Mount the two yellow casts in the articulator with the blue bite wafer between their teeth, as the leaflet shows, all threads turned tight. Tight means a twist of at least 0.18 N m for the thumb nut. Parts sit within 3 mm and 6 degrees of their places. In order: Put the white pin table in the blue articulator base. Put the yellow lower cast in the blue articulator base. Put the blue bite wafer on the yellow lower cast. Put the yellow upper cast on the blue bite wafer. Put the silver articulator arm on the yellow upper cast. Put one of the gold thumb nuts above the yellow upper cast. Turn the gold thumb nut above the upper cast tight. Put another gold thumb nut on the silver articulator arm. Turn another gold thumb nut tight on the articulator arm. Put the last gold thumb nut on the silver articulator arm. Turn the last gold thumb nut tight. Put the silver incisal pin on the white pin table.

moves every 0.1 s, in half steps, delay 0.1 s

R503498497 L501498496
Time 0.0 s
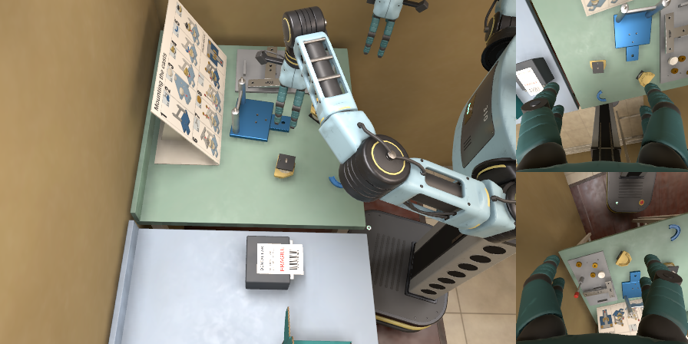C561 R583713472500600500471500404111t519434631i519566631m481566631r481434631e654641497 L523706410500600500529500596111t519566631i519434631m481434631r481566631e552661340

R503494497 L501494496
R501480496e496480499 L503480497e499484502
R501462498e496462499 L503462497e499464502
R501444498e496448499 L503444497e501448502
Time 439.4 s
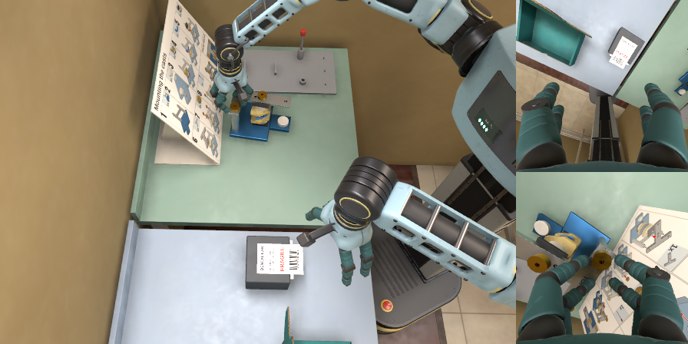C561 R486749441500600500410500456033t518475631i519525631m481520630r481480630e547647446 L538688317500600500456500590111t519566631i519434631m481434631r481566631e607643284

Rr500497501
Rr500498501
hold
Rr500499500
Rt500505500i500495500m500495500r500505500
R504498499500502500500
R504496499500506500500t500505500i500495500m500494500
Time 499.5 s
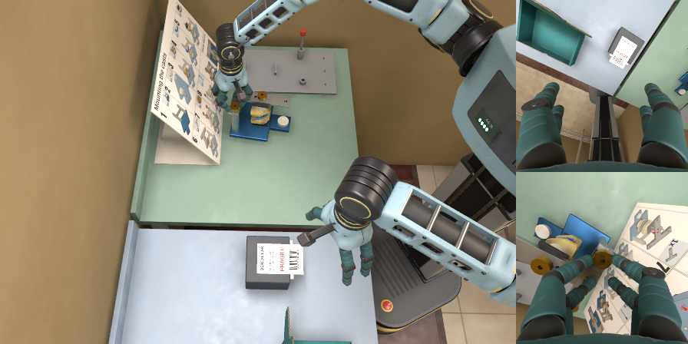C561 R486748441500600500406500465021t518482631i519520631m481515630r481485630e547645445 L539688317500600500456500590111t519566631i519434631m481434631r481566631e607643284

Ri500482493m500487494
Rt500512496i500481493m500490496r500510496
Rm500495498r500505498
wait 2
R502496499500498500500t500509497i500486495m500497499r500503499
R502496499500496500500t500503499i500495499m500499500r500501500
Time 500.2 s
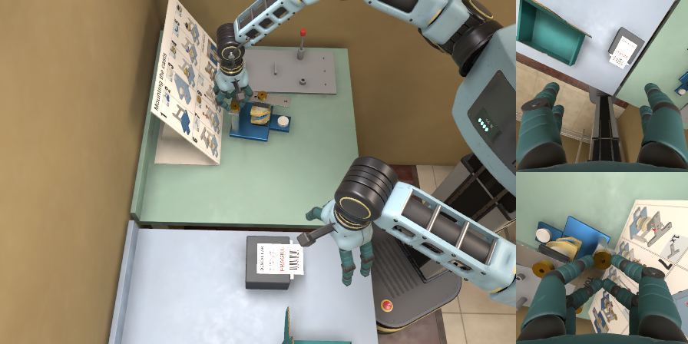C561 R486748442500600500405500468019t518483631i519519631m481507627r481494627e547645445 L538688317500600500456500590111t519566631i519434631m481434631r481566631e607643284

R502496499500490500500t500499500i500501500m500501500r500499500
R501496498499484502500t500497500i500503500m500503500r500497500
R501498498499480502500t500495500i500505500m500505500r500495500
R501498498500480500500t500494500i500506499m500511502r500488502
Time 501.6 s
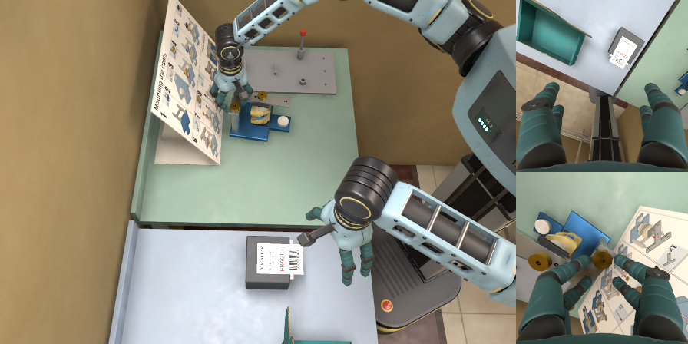C561 R486748441500600500411500455030t518477631i519524631m481523631r481478631e547646446 L539688317500600500456500590111t519566631i519434631m481434631r481566631e607643284

R508498500500524500500t500505500i500495500m500495500r500504500
R506498500500522500500t500501500i500499500m500495500r500504500
R506498500500514500500t500501499i500498499m500499500r500501500
Rt500505498i500492497m500495498r500505498
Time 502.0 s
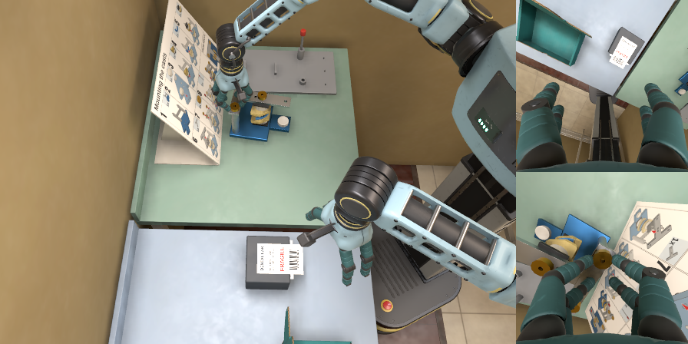C561 R486748441500600500406500465022t518481632i519520632m481517631r481483631e547646446 L539688317500600500456500590111t519566631i519434631m481434631r481566631e607644284

Rt500510497i500486495m500490496r500510496
R502496499500502500500t500511496i500482493m500486494r500514494
hold
Rt500511496i500482494r500507497
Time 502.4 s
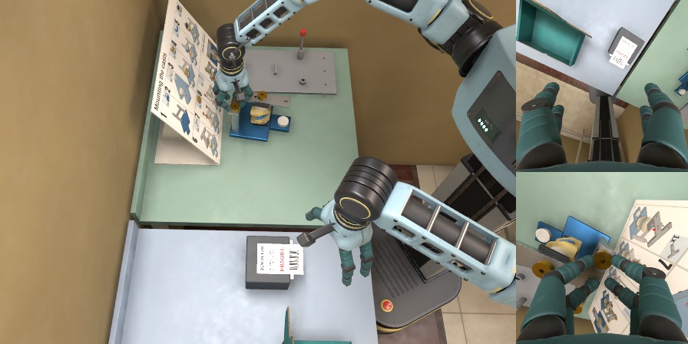C561 R486748441500600500405500468020t518483631i519519631m481507627r481493627e547646446 L538688317500600500456500590111t519566631i519434631m481434631r481566631e607644284

hold
Rr500504499
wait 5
R502496501500498500500t500506498i500491497m500498499r500502499
R502496499500494500500t500501500i500501500m500499500r500500499
R501496498500488500500t500498500i500502500m500502500r500498500
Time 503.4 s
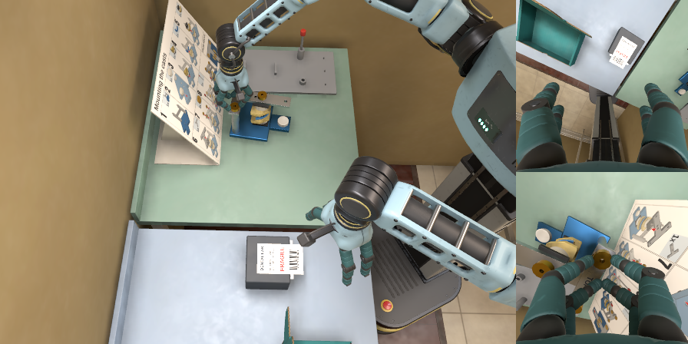C561 R486748441500600500406500467021t518482631i519519631m481507627r481493627e547646446 L539688317500600500456500590111t519566631i519434631m481434631r481566631e607644284

R501496498500484500500t500496500i500504500m500504500r500496500
R501496498500482500500t500494500i500506500m500510502r500490502
R501498498500482500500t500494500i500504500m500512503r500488503
R502498499t500498500i500502500m500512503r500488503
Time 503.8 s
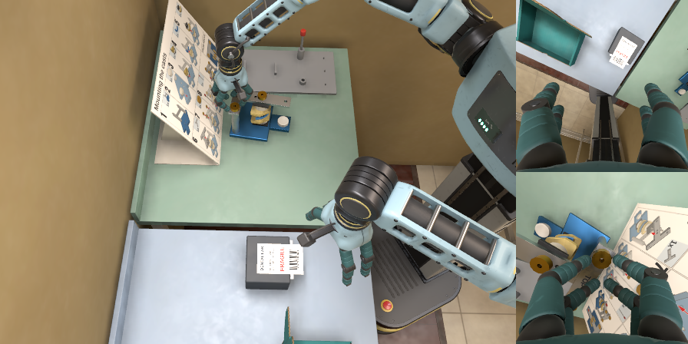C561 R486748441500600500409500459030t518477631i519523631m481512628r481488628e547646446 L539688317500600500456500590111t519566631i519434631m481434631r481566631e607644284

Rm500509502
Rr500495502
Rm500503501r500497501
Rm500502501
hold
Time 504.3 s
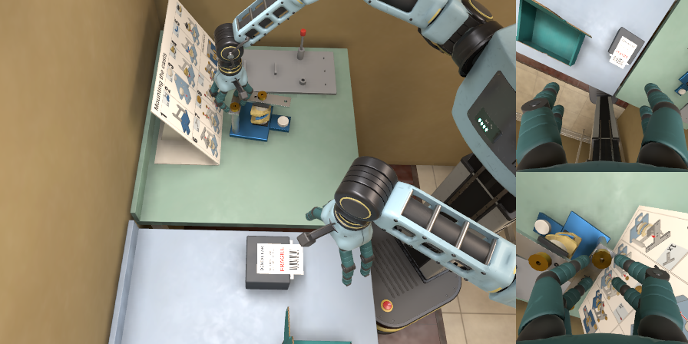C561 R486748441500600500410500456032t518476631i519524631m481523631r481477631e547646446 L539688317500600500456500590111t519566631i519434631m481434631r481566631e607644284

Rr500499500
hold
hold
R504498499
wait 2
R504500499499502502500t500505500i500494500m500495500r500505500
R504500499499506502500
R506500500500516500500t500505500m500495500
R508498500500522500500t500505500i500494500m500495500r500505500
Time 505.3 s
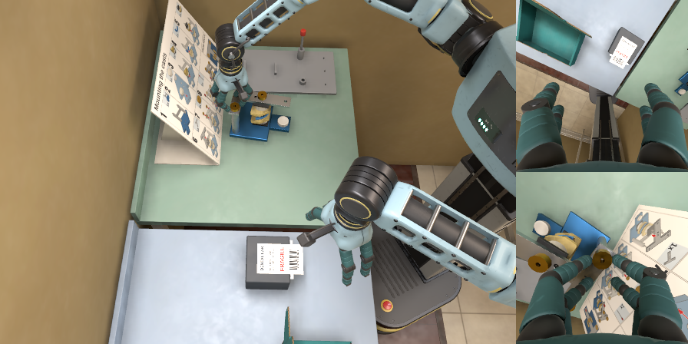C561 R486749441500600500409500459024t518480631i519520631m481520631r481480631e547646446 L539688317500600500456500590111t519566631i519434631m481434631r481566631e607644284

R508498500500518500500t501500500i500499500m500495500r500505500
R506498500500510500500t500503499i500494498m500496499r500504499
Rt500506497i500488495m500491496r500508496
Rt500511496i500482493m500487494r500513494
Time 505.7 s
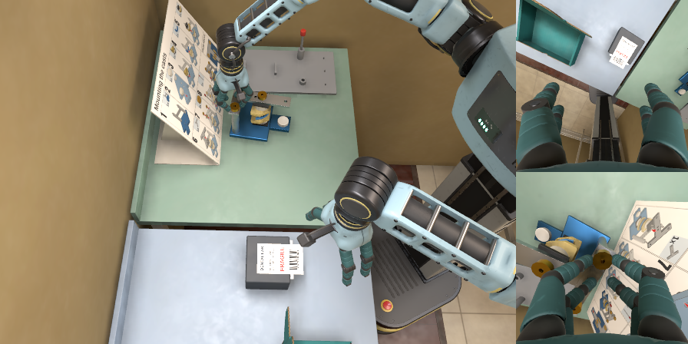C561 R486749441500600500406500467022t519481631i519520632m481515631r481485631e547646446 L539688317500600500456500590111t519566631i519434631m481434631r481566631e607644284

Ri500482493
Rt500510497m500491497r500509497
Rm500495499r500504499
Rt500508498i500486496m500497499r500503499
R502496499500498500500t500502499i500495498m500499499r500501499
R502496499500496500500t500499500i500501500m500501500r500499500
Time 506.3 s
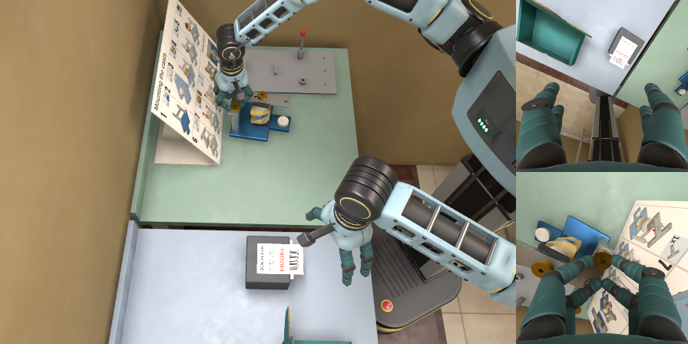C561 R486749441500600500406500467020t519483631i519519631m481506627r481493627e547646446 L538688317500600500456500590111t519566631i519434631m481434631r481566631e608643284

R502498499500488500500t500497500i500503500m500504500r500497500
R501498498502484501500t500495500i500505500m500505500r500495500
R501498498500480500500
R501498498500482500500t500498500i500502500m500506501r500494501
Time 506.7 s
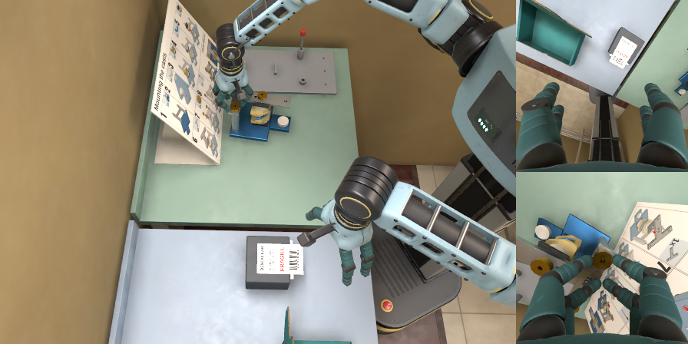C561 R486749442500600500408500460027t519479631i519523631m481510627r481490627e547646446 L539688317500600500456500590111t519566631i519434631m481434631r481566631e607644284

R502498499499486502500t500499500m500509502r500492502
Rm500510503r500491503
Rm500509503r500492503
R504496499500500500500m500506502r500494502
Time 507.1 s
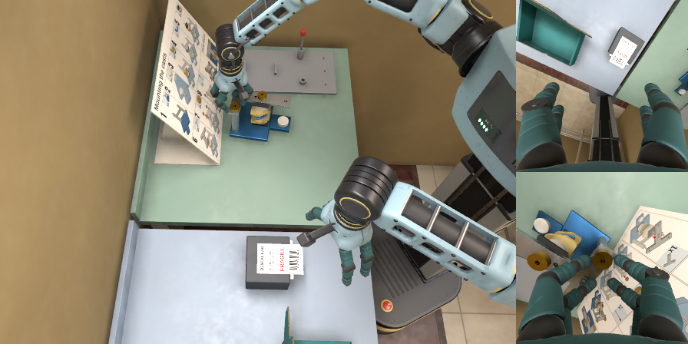C561 R486749441499600500411500454030t519477631i519524631m481517629r481483629e547646447 L538688317500600500456500590111t519566631i519434631m481434631r481566631e607644284

Rr500496501
hold
R502498499t500499500m500502500
Rt500504500i500494499m500496500r500504500
R504498499500502500500i500494499
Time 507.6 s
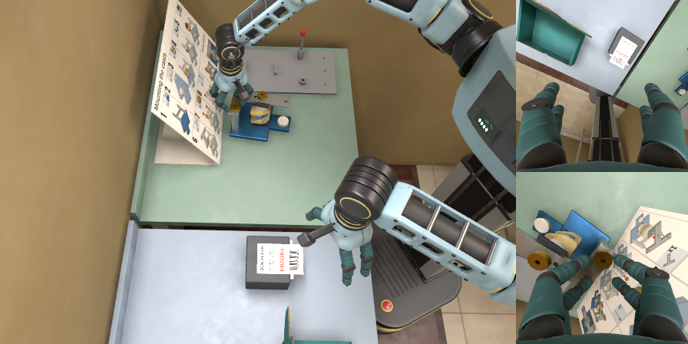C561 R486749441500600500411500454031t519476631i519524631m481523631r481477631e547646447 L539688317500600500456500590111t519566631i519434631m481434631r481566631e607644284

R504498499500508500500i500495500
R506496500500518500500t500504500i500501500m500496500r500504500
R508496500500524500500t500502500i500501500m500496500r500504500
R506496500500522500500t500499500m500496500
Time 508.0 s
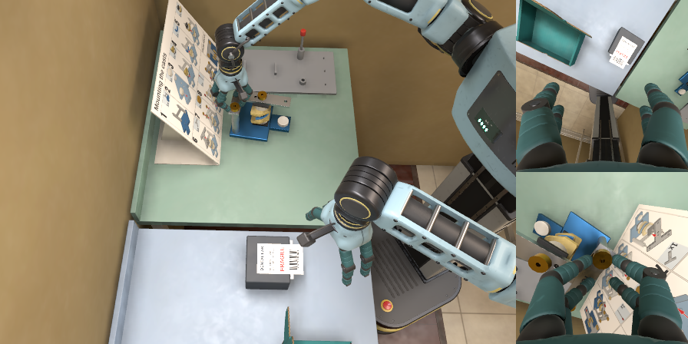C561 R486748442500600500409500459024t519481631i519521631m481518631r481482631e547646446 L538688317500600500456500590111t519566631i519434631m481434631r481566631e607644284

R504498499t500502499i500494499m500497499r500502499
Rt500506498i500488497m500492497r500508497
R504498499500502500500t500512496i500482494m500486494r500514494
Ri500483494
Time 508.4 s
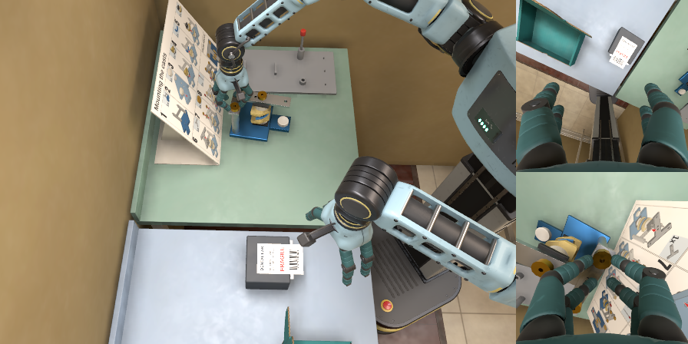C561 R486749442500600500406500467020t519482630i519519631m481510629r481490628e547646446 L538688317500600500456500590111t519566631i519434631m481434631r481566631e607644284

hold
Ri500483494m500495498
Rr500504499
hold
Rt500508498i500487496m500497499r500503499
R502498499502498501500t500503499i500496498m500499499r500501499
R502498499502496501500t500499500i500501500m500501500r500499500
R502498499500488500500t500497500i500503500m500503500r500497500
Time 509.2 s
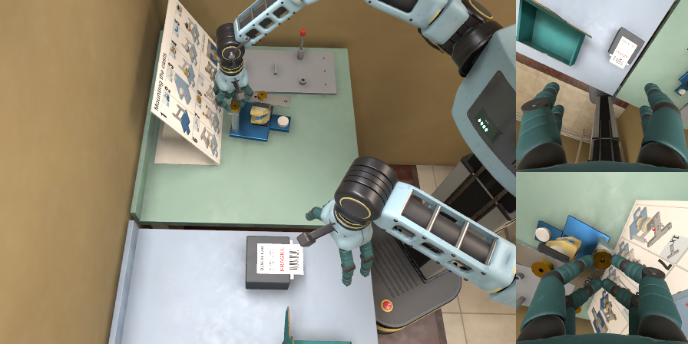C561 R486749442500600500406500467020t519482631i519519631m481506627r481493627e547646446 L539688317500600500456500590111t519566631i519434631m481434631r481566631e608644284

R501498498500482500500t500495500i500505500m500505500r500495500
R501498498500480500500t500494500i500505500m500511502r500489502
R501498498500482500500t500497500m500512503r500488503
R503496497500488500500i500501500m500511503r500489503
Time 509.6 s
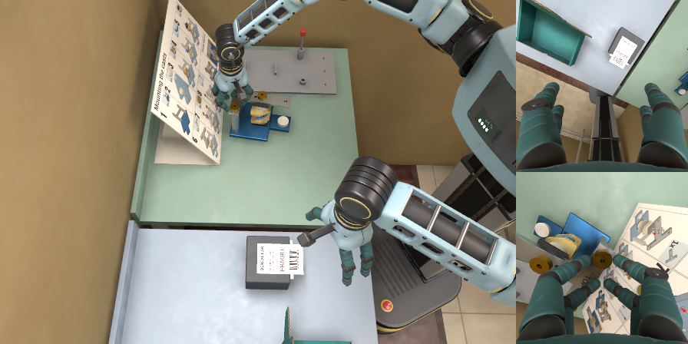C561 R486749441500600500410500457031t519476631i519524631m481513628r481486628e547646446 L538688317500600500456500590111t519566631i519434631m481434631r481566631e607644284

Ri500499500m500508502
Ri500499500r500495501
R502498499m500503501
hold
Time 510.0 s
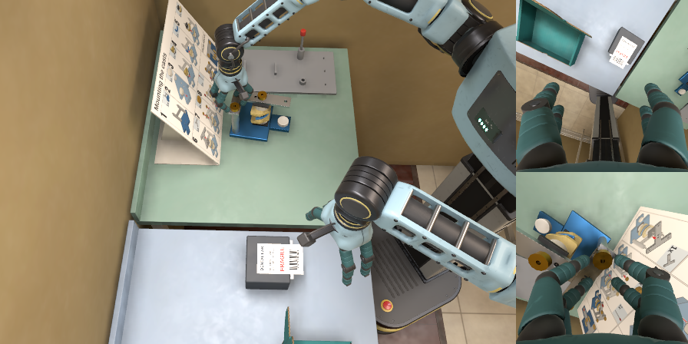C561 R486748441500600500411500454031t519476631i519524631m481522630r481478630e547646446 L539688317500600500456500590111t519566631i519434631m481434631r481566631e607644284

hold
hold
R504498501499502502500t500505500i500495500m500495500r500504500
R506496500499508502500t500509500r500509500
R506496500499516502500t500504500m500495500r500504500
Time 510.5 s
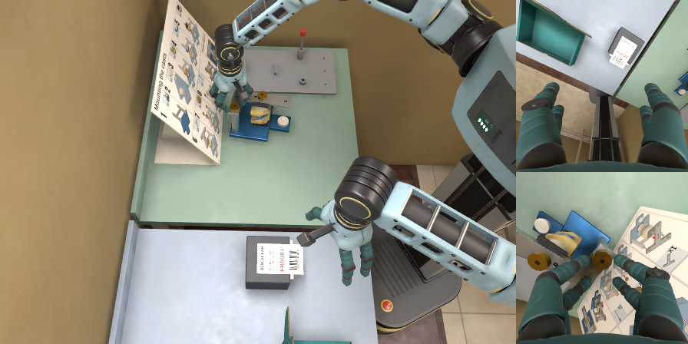C561 R485748441500600500411500454027t519479631i519522631m481522631r481478631e547646446 L538688317500600500456500590111t519566631i519434631m481434631r481566631e607644284

R508496500500524500500i500495500m500495500r500504500
R506498500500522500500t500501500i500499500m500499500r500499500
R506498500500514500500t500506499i500493498m500494498r500506499
R504498499500506500500t500510497i500487495m500489495r500512496
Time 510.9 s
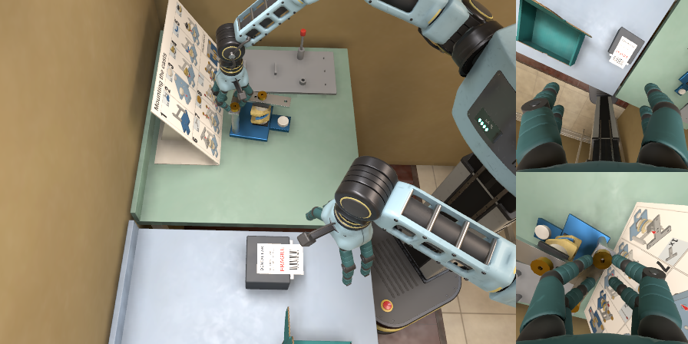C561 R486748442500600500406500466023t519481631i519520631m481517631r481482631e547645446 L539688317500600500456500590111t519566631i519434631m481434631r481566631e607644284

Rt500511496i500483494m500485494r500515494
Rm500489495
Rt500511496i500483494m500493497r500508497
Rr500505499
